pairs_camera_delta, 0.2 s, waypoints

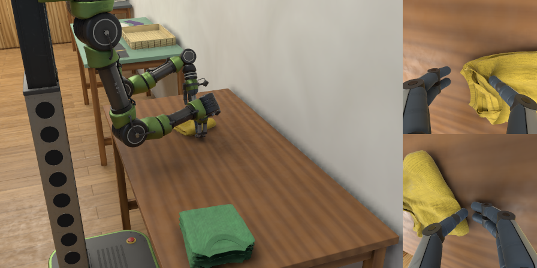R -12 -6 1993, -8 71 70, 30 69 -66, 6, tips 0 -12 145, 12 11 147, -12 11 147. L -50 -132 2182, -3 80 60, 32 58 -75, 70, tips 0 44 146, 12 -43 147, -12 -43 146. Base. Camera 876, -3 -90 -43

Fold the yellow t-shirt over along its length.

R: position x=-1 y=-3 z=-1 rotation rx=-0.1 ry=-0.5 rz=-0.2 grip=+1 thumb thumb_x=+0 thumb_y=+0 thumb_z=+0 index index_x=+0 index_y=+1 index_z=+0 middle middle_x=+0 middle_y=+0 middle_z=+0 | L: position x=+0 y=+0 z=+0 grip=+1 index index_x=+0 index_y=-1 index_z=+0 middle middle_x=+0 middle_y=+0 middle_z=+0 | base forward=+0 left=+0 turn_left=+0.0
